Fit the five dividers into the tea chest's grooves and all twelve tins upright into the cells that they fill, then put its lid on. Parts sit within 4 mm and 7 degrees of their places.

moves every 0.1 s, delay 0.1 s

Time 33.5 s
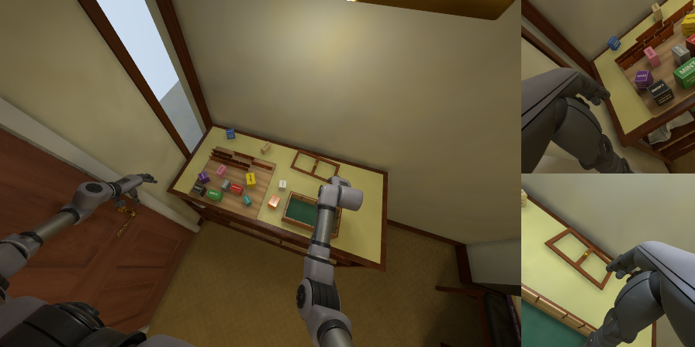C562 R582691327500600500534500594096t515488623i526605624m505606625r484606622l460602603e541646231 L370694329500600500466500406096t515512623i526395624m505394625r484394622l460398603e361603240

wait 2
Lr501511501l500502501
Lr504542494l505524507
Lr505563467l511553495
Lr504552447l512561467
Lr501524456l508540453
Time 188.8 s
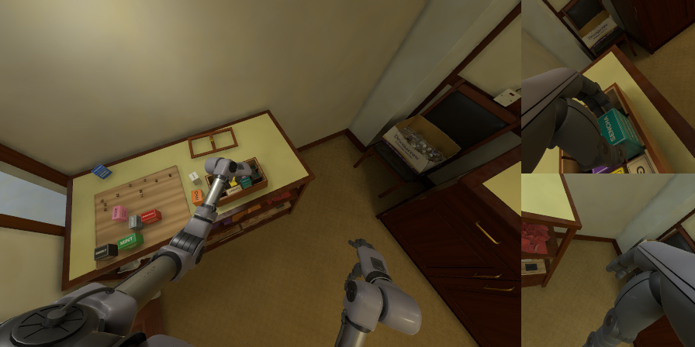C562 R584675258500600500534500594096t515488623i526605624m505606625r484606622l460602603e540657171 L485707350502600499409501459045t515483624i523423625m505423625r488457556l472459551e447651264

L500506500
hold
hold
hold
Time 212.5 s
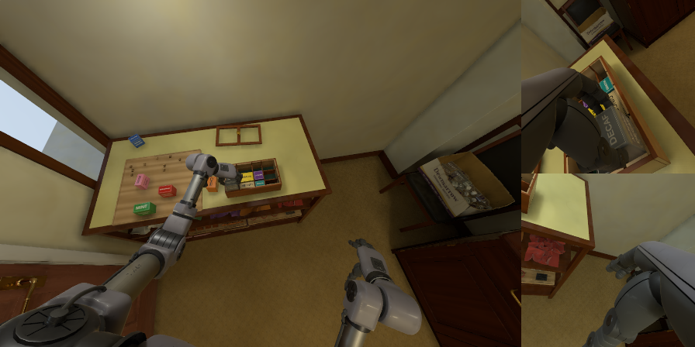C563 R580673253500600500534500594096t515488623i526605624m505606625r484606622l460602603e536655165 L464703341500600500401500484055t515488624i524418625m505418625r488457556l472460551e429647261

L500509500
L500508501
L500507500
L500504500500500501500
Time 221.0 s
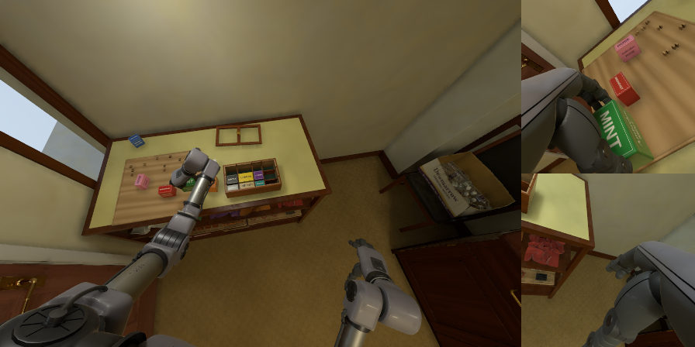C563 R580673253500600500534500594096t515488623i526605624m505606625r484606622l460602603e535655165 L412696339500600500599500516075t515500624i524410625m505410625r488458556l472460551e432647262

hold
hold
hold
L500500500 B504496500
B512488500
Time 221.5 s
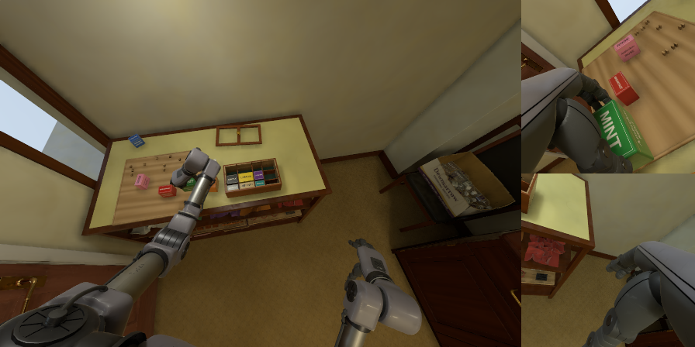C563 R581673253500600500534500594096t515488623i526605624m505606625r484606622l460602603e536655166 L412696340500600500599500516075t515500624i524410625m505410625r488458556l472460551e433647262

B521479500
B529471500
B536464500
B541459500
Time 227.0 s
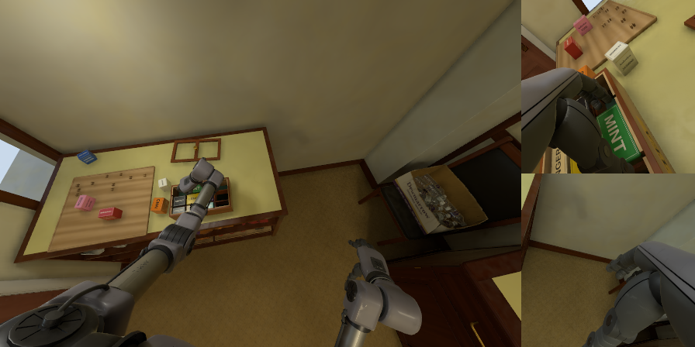C562 R579670259500600500534500594096t515488623i526605624m505606625r484606622l460602603e535653172 L410710346500600501599500516083t515503624i525405625m505405625r489460564l473462558e432645268

L465478483499504500500t500493500i499505500m500505500r500500501
L455488480500505500500t500498500i500501500m500501500
L450495477500505500500t500493501i500504500m500503500r500500499
L451499477500505500500t500497500i500502500m500501500r500501500
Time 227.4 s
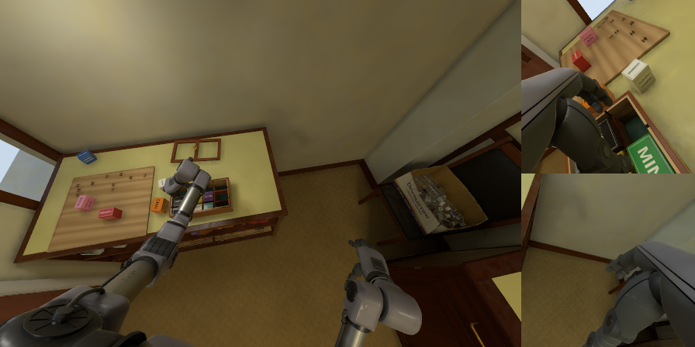C562 R579670259500600500534500594096t515488623i526605624m505606625r484606622l460602603e535653172 L396703339500600500599500511071t515496624i524410625m505410625r489460566l473462559e419647260

L451502478500505500500t500496500m500502500
L453505478499505500500t500491500i500504501m500505500r500500499l500500498
L461508482500504500500t500501500i500501500m500502500r500499500l500500501
L470510486500503500500l500500501
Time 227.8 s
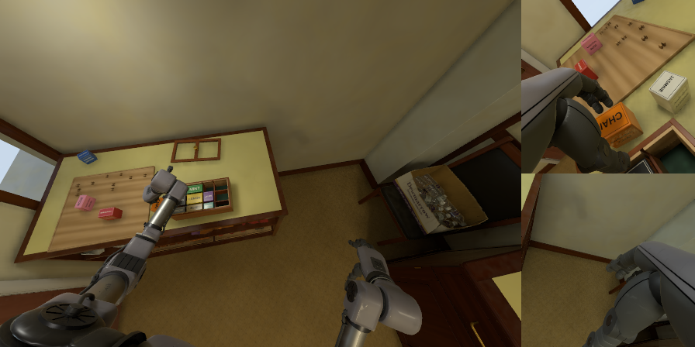C562 R579670259500600500534500594096t515488623i526605624m505606625r484606622l460602603e535653172 L373704329500600500600500503061t515489624i524414626m505413625r489460565l473462558e396642247

L483511492500502500500r500500501l500500501
L492511497i500499500
L498507499
L499503499
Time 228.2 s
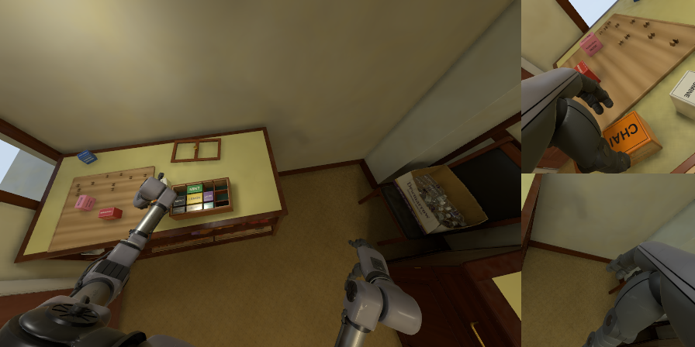C562 R579670259500600500534500594096t515488623i526605624m505606625r484606622l460602603e535653172 L367708326500600500600500500065t515493624i524413625m505413625r489460566l473462560e393641245

hold
L500500500
hold
L500504500
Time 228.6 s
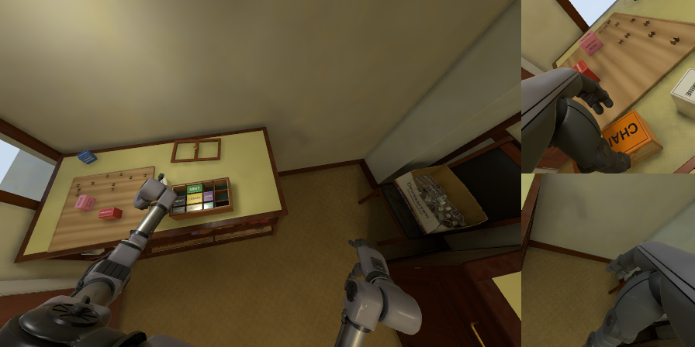C562 R579670259500600500534500594096t515488623i526605624m505606625r484606622l460602603e535653172 L367709325500600500600500501065t515493624i524413625m505413625r489460566l473462560e393641245

L500509500
L500514500
L500516500t500498500i500501500m500502500
L500514500t500495500i500505500m500505500
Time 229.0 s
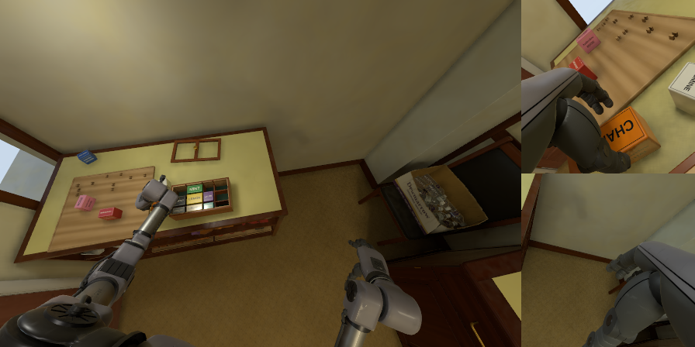C562 R579670259500600500534500594096t515488623i526605624m505606625r484606622l460602603e535653172 L366714325500600500600500501065t515493624i524413625m505413625r489460566l473462560e397643246

L501511500
L500507500t500495500i500505500m500505500
L500504500t500496500i500505500m500505500
Lt500496500i500505500m500505500
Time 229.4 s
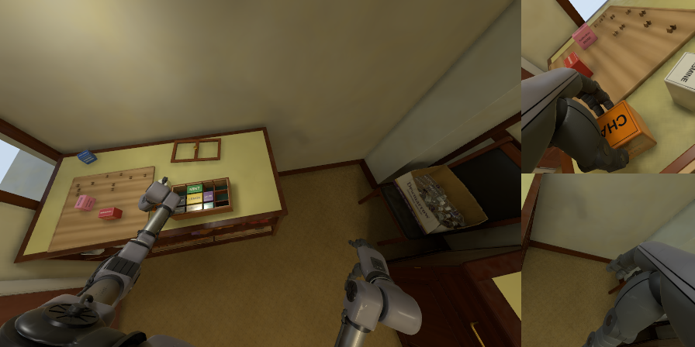C562 R579670259500600500534500594096t515488623i526605624m505606625r484606622l460602603e535653172 L366718325500600500600500501053t515488624i524419625m505419625r489460566l473462560e399644247

L500500500t500496500i500505500m500505500
Lt500499500i500501500m500501500
Lt500492499i500503499m500503499r500500499l500500499
Lt501485498i500505499m500505498r500500497l500500497
Lt501481497i499508499m500508498
L500498500t501483497r500500497
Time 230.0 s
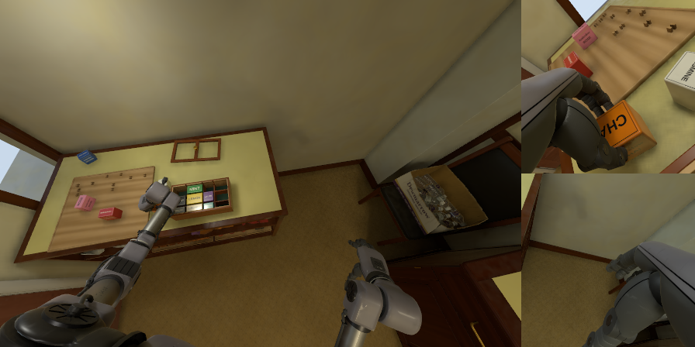C562 R579670259500600500534500594096t515488623i526605624m505606625r484606622l460602603e535653172 L366718325500600500600500501049t515485624i523421625m505421625r489460564l473462557e399644247

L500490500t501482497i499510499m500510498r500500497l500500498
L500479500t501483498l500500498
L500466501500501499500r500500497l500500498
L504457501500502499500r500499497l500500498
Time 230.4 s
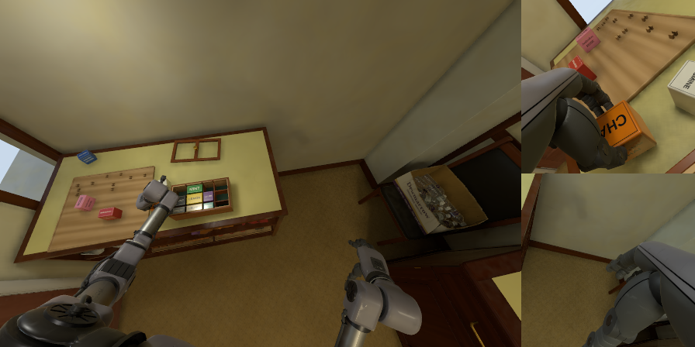C562 R579670259500600500534500594096t515488623i526605624m505606625r484606622l460602603e535653172 L367709325500600500600500500049t515486624i523422625m505422625r489460561l473462555e393642245

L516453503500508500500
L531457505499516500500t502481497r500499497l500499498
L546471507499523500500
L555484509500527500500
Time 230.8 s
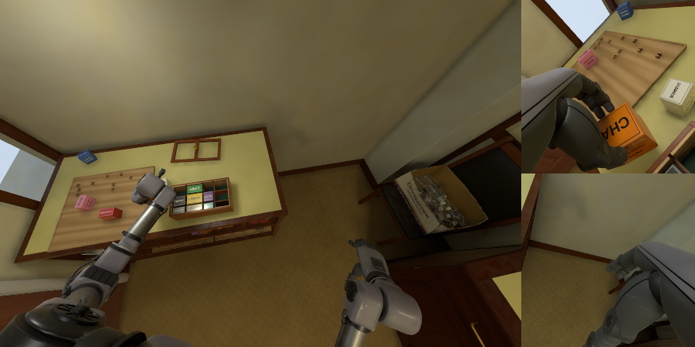C562 R579670259500600500534500594096t515488623i526605624m505606625r484606622l460602603e535653172 L376693327499600500599501484036t515478624i523426625m505427624r488459557l473462553e388638241

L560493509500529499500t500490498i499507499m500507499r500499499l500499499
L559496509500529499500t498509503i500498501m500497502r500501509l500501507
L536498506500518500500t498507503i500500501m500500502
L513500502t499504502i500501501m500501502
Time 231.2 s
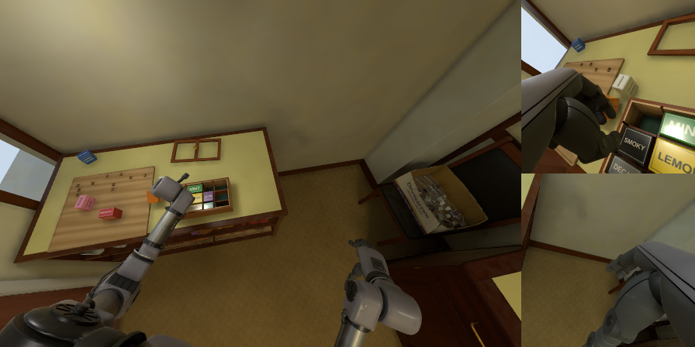C562 R579670259500600500534500594096t515488623i526605624m505606625r484606622l460602603e534653172 L400689330500600500584500446023t515470623i522432625m505431624r489459561l473462556e400646237

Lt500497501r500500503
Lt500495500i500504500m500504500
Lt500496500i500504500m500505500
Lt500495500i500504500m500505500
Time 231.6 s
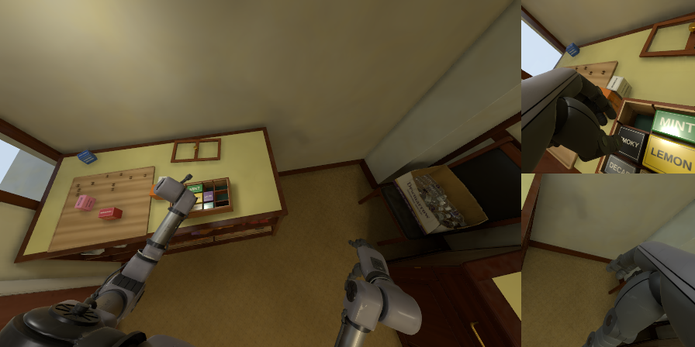C562 R579670259500600500534500594096t515488623i526605624m505606625r484606622l460602603e535653172 L401690331500600500583500444020t515470624i522435625m505435625r489460566l473462559e403648237

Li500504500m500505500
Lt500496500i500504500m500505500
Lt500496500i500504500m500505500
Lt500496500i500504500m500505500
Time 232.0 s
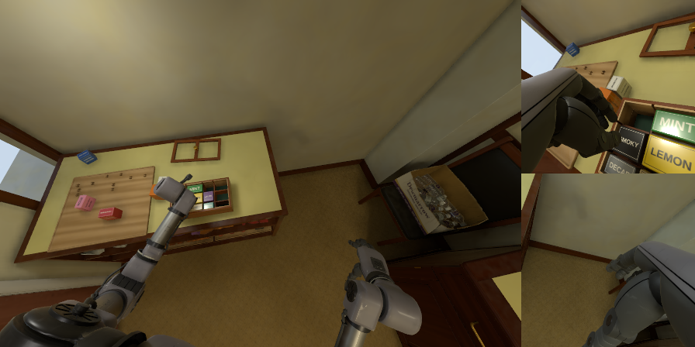C562 R579670259500600500534500594096t515488623i526605624m505606625r484606622l460602603e535653172 L401690331500600500583500445010t515465624i522439625m505441625r489460566l473462559e403648237

Lt500496500i500504500m500505500
Lt500495500i500504500m500505500
L503501500499500501500t500504500i500498500m500496500
L512503499495500504500t500509500i501493500m500491500
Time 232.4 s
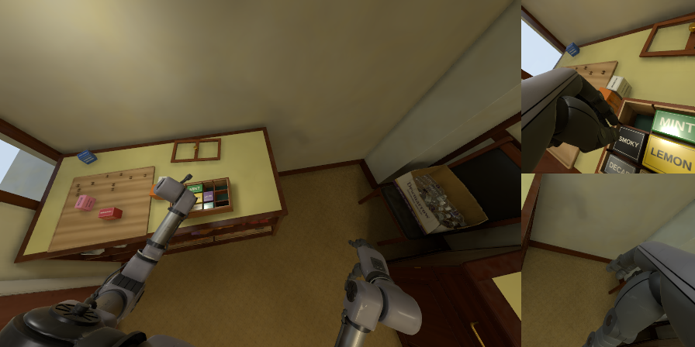C562 R579670259500600500534500594096t515488623i526605624m505606625r484606622l460602603e535653172 L401690331499600500583501444000t515460625i521444625m505446625r489460566l473462559e403648237

L525506498489500507500t500513500i501490500m500487500
L539510497484499510500t500512500i501489500m500488500
L549513496480499513500t500512500i501489500m500488500
L554517495477499515500t500512500i501488500m500489500
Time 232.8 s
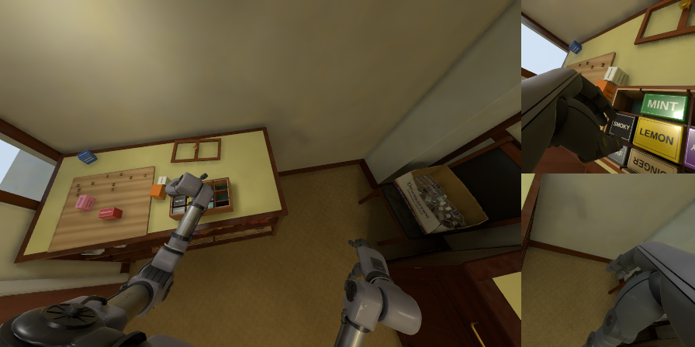C562 R579670259500600500534500594096t515488623i526605624m505606625r484606622l460602603e534653172 L413693329488598482584500445026t515473625i522433625m505433625r489460566l473462559e420652242

L556520495476500516500t500512500i501488500m500489500
L548519496480500513500t500512500i501489500m500489500
L535516496484500510500t500512500i501489500m500489500
L523513497489500507500t500508500
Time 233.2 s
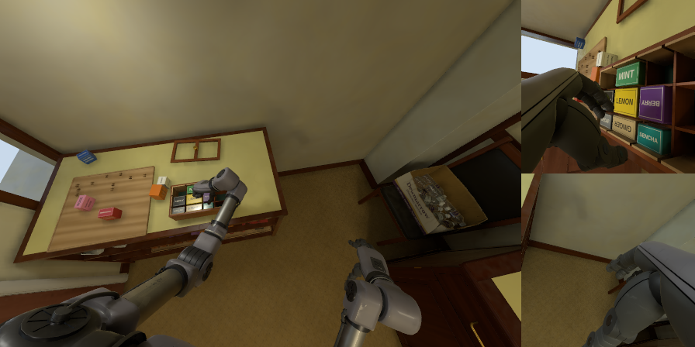C562 R579670259500600500534500594096t515488623i526605624m505606625r484606622l460602603e534653172 L433700326469583453584500446054t515488625i524419625m505419625r489460566l473462559e449650255

L514510498494500503500
hold
L501502500
L500500500500500500500
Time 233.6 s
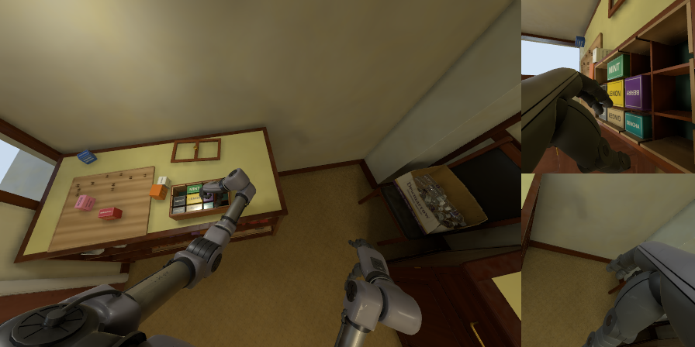C562 R579670259500600500534500594096t515488623i526605624m505606625r484606622l460602603e534653172 L439703325465577446584500446066t515494625i524413625m505413625r489460566l473462559e456646261

L500500500
hold
B501501502
B507503509
B518508521
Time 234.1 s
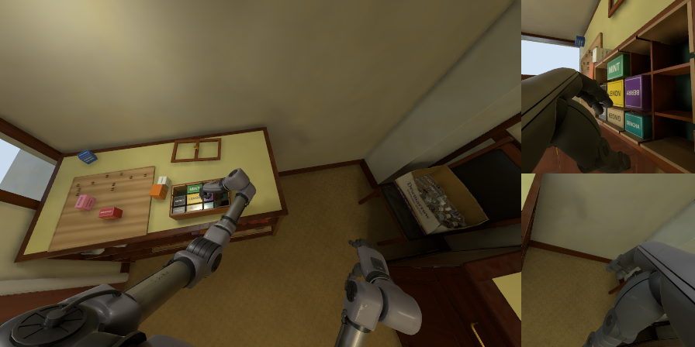C562 R581668255500600500534500594096t515488623i526605624m505606625r484606622l460602603e536650168 L440701321465577446584500445066t515494625i524413625m505413625r489460566l473462559e458643257

B530514534
B540519547
B547523556
B552527564
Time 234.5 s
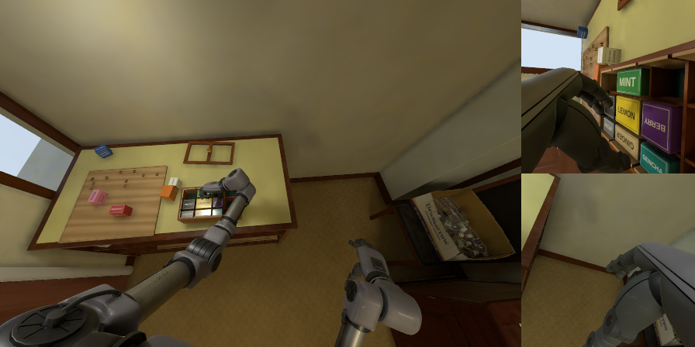C562 R584668264500600500531500595096t515488623i526605624m505606625r484606622l460602603e541650171 L442701325467577445585500448066t515494625i524413625m505413625r489460566l473462559e463644260

B556529569
B557529569
B557529568
B554528566
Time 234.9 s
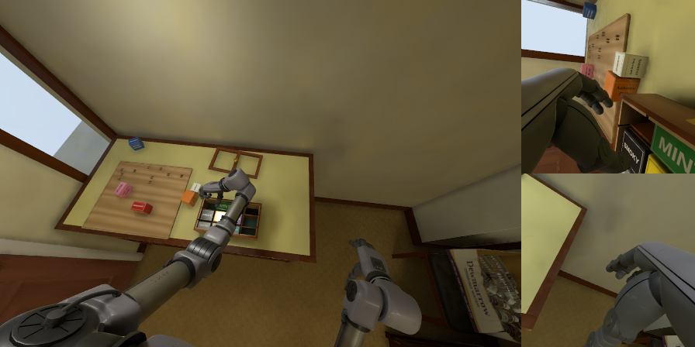C562 R578668270500600500528500596096t515488623i526605624m505606625r484606622l460602603e539650181 L435701327469577444587500451066t515494625i524413625m505413625r489460566l473462559e456644264

B548524559
B541520551
B532515538
B522511526
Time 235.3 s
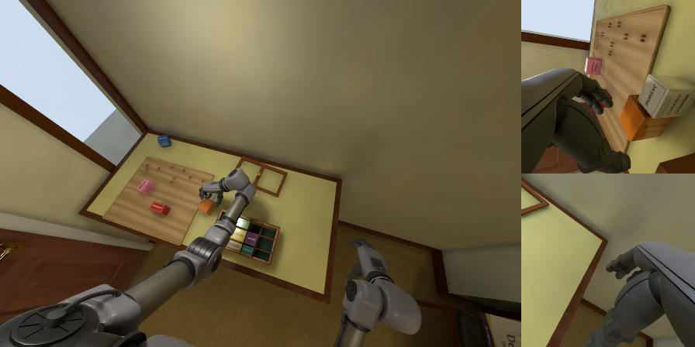C562 R577671259500600500533500595096t515488623i526605624m505606625r484606622l460602603e534653168 L436704323466577446585500447066t515494625i524413625m505413625r489460566l473462559e456647257

B510505512
hold
hold
hold
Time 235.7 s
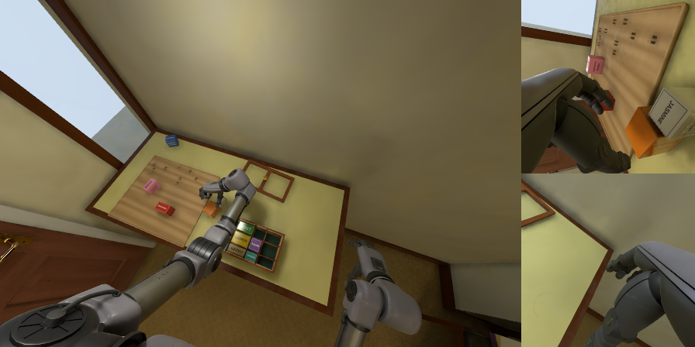C562 R579670253500600500534500594096t515488623i526605624m505606625r484606622l460602603e534652166 L438703318465577446584500446066t515494625i524413625m505413625r489460566l473462559e456646255

hold
hold
hold
L503510504
L505521507
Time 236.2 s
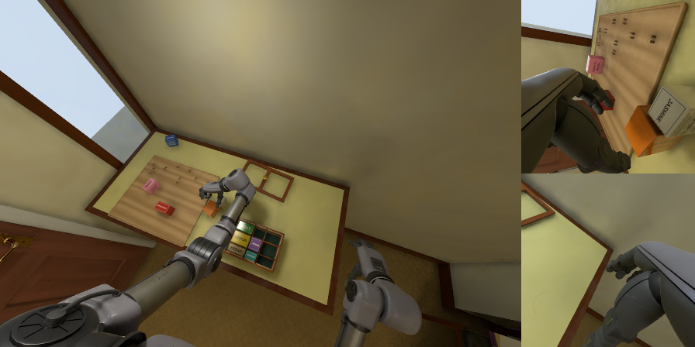C562 R578670254500600500534500594096t515488623i526605624m505606625r484606622l460602603e534652166 L438703319465577446584500446066t515494625i524413625m505413625r489460566l473462559e456645256

L503525504500499500500
L499526499
L495524493500500500500
L493520490
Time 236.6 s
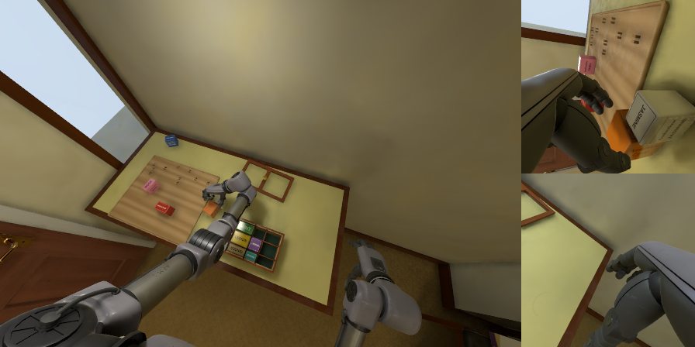C562 R578670254500600500534500594096t515488623i526605624m505606625r484606622l460602603e534652166 L439713320465576445584500446066t515494625i524413625m505413625r489460566l473462559e458642261

L493516489
L494512491t500499500i500502500m500502500
L497507495t500495500i499506500m500505500
L498504497
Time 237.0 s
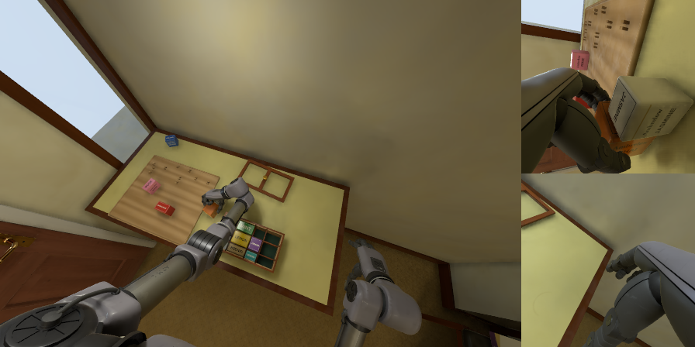C562 R578670254500600500534500594096t515488623i526605624m505606625r484606622l460602603e534652166 L436720316465576446584500446065t515493625i524414625m505414625r489460566l473462559e456643259

L499502498i499505500m500505500
Lt500496500i500505500m500505500
Li500505500m500505500
Lt500496500i500505500m500505500
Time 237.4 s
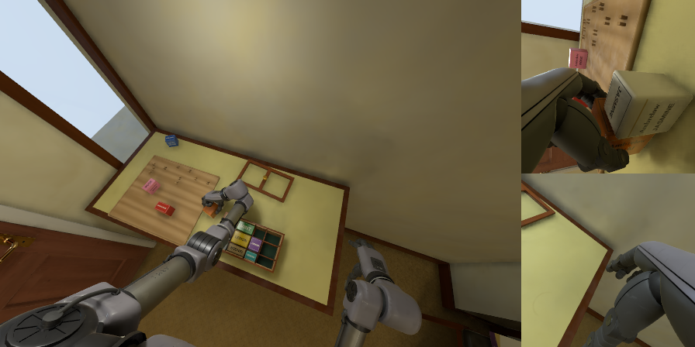C562 R578670254500600500534500594096t515488623i526605624m505606625r484606622l460602603e534652166 L436721315465576446584500446054t515489625i524420625m505419625r489460566l473462559e456644259

Lt500499500i500501500m500501500
Lt501490499i500503500m500503499r500500499l500500499
Lt501481497i499507499m500507498r500500497l500500497
Lt501476496i499511498m500510497
Lm500511497r500500497
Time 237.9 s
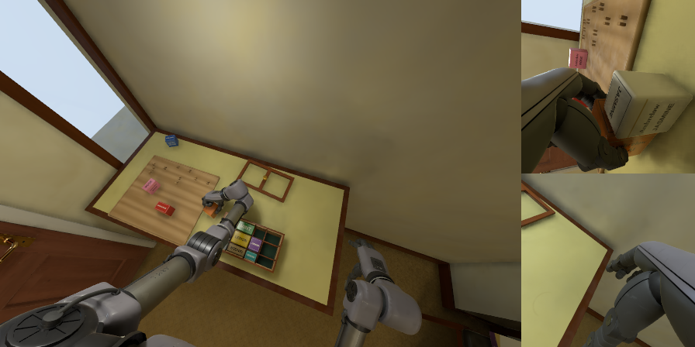C562 R578670254500600500534500594096t515488623i526605624m505606625r484606622l460602603e534652166 L436721315465576446584500446049t515486624i523422625m505422625r489460564l473462558e456644259

L498496496503502498500t501476496i499514498m500513497r500500497l500500498
L495491492506505496500t502476496i499513498l500500498
L493489487508510494500r500500497l500500498
L493489489509514493500r500499497l500500498
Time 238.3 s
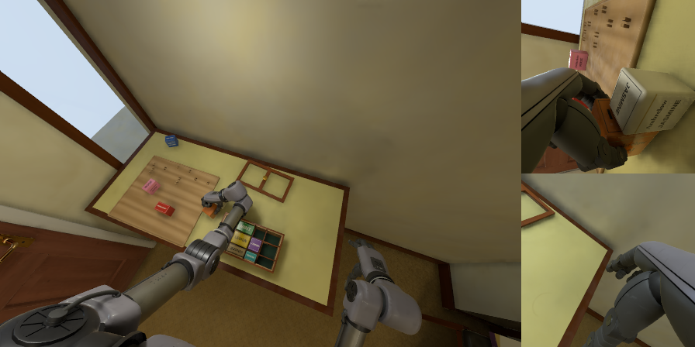C562 R578670253500600500534500594096t515488623i526605624m505606625r484606622l460602603e534652166 L434719313466581452581500442048t514486624i523423625m505423625r489460561l473462555e452650245

L494491491510517491500
L494492492510519490500r500499497l500499498
L494493493509520490500
L494493494508521490500
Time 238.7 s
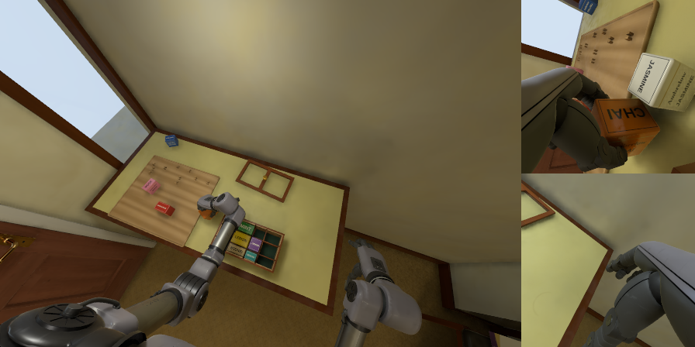C562 R578670254500600500534500594096t515488623i526605624m505606625r484606622l460602603e534652166 L432715310468591473563499422048t514486624i523423625m505423625r488458557l473462553e443654224

L494494495507521489500r500499499l500499499
L494496496506520488500
L495497497506520486500
L495497497505521485500t503476495l500499499
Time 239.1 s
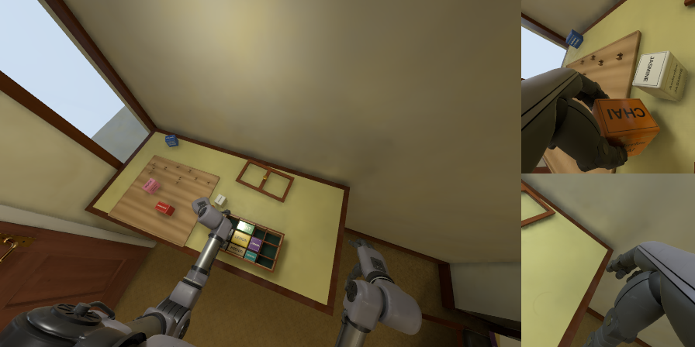C562 R578670254500600500534500594096t515488623i526605624m505606625r484606622l460602603e534652166 L430713309479597491536499407048t514486624i523423625m505423625r488458556l472461552e430653210

L494498497504520484500
L494499498503519484500
L495501499502518483500
L495502499500518481500
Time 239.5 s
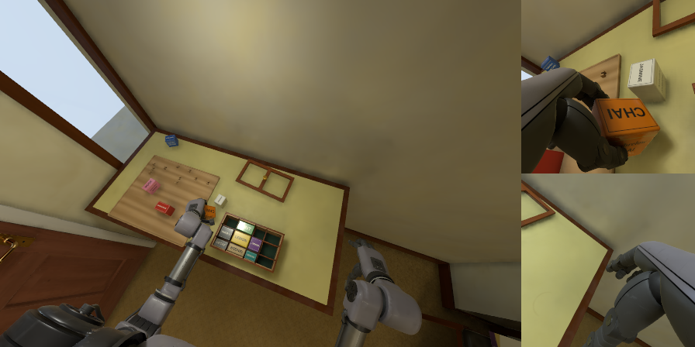C562 R578670254500600500534500594096t515488623i526605624m505606625r484606622l460602603e534652166 L429713308497600500510500401048t515486624i523423625m505423625r488457556l472460551e416650205

L495503500499517481500
L494504501498516480500
L495505502496515480500
L495506503495515481500
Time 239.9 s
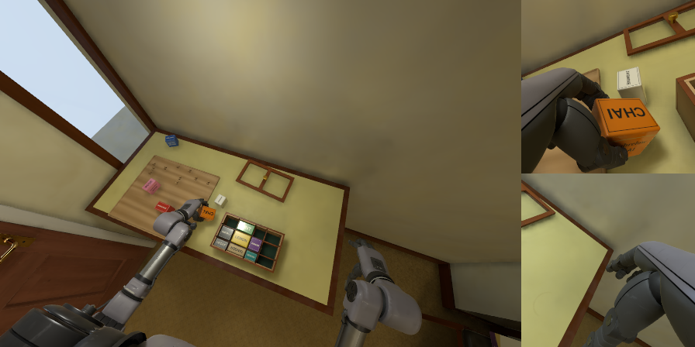C562 R578670254500600500534500594096t515488623i526605624m505606625r484606622l460602603e534652166 L428714307527596495481500402048t515486624i523423625m505423625r488457556l472460551e391641212

L495507503494514481500
L495508503492514481500
L495507505492513481500
L496507506491512481500
